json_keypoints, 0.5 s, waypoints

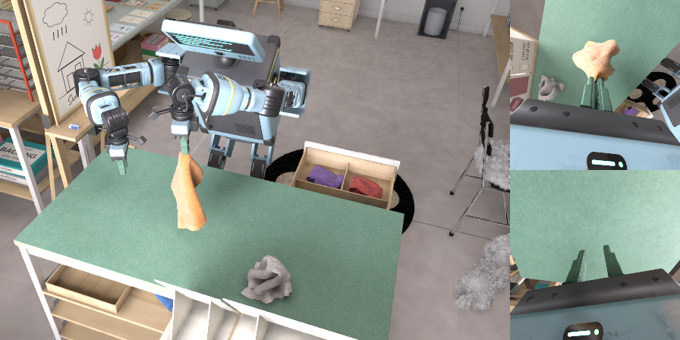R 508 -256 941, -1 0 -100, 94 35 -1, 31. L 581 26 1144, 0 1 -100, -97 -22 0, 4. Base. Camera 1663 538 2019, -75 -20 -63, -28 96 4
{"right": {"points": [509.0, -255.9, 1061.3, 484.1, -265.3, 941.6, 532.1, -247.2, 941.1]}, "left": {"points": [580.9, 23.9, 1263.5, 569.3, 23.0, 1143.5, 592.2, 28.2, 1143.6]}, "base": [0.0, 0.0, 0.000]}

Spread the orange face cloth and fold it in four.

{"right": {"points": [509.2, -255.9, 1061.2, 484.5, -265.1, 941.4, 532.4, -246.9, 941.1]}, "left": {"points": [580.7, 23.9, 1263.2, 571.2, 23.3, 1143.2, 590.7, 28.0, 1143.3]}}
